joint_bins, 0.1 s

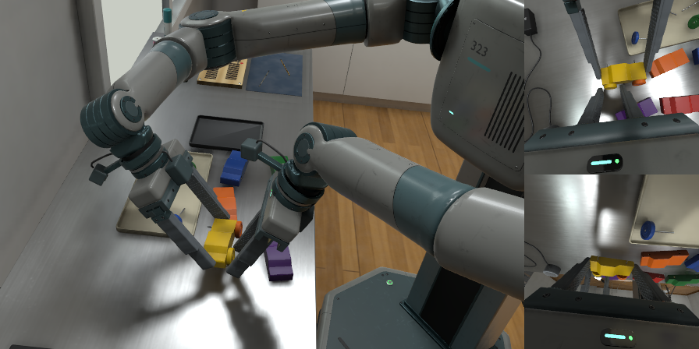R joints 77 30 -77 76 114 -95 89, 601 -113 869, -45 39 -80, -66 -75 0, 99. L joints 97 18 -106 112 -110 61 -120, 584 -56 865, 30 -27 -91, -66 -75 0, 39. Torso joints 630. Camera 893 416 1491, -46 -64 -62, -85 53 8

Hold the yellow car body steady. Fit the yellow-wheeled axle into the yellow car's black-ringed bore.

128 128 128 128 128 128 128 173 128 129 128 131 127 129 130 79 128
